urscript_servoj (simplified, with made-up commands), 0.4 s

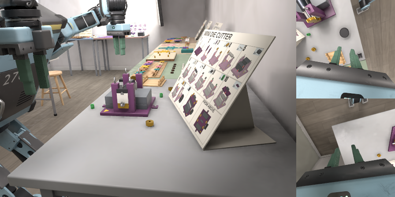R joints 147 67 -91 131 112 -100 66, 369 -284 187, 0 0 -100, 1 100 0, 37. L joints 153 67 -100 129 111 -96 118, 382 290 178, 0 -1 -100, -82 57 -1, 28. Torso joints 333. Base. Camera 689 -704 311, -18 93 -33, 98 17 -4
right: servoj([2.5619, 1.1671, -1.5877, 2.2838, 1.9469, -1.7461, 1.1597])
right: rq_move(170)
left: servoj([2.6650, 1.1690, -1.7517, 2.2515, 1.9313, -1.6765, 2.0544])
left: rq_move(191)
set_torso([0.333])
set_base([0.000, 0.000, 0.0000])

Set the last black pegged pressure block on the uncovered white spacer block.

right: servoj([2.5630, 1.1662, -1.5873, 2.2828, 1.9476, -1.7478, 1.1600])
left: servoj([2.5794, 1.5650, -1.7722, 2.2987, 1.7370, -1.7548, 2.1127])
set_base([0.000, 0.000, 0.0001])
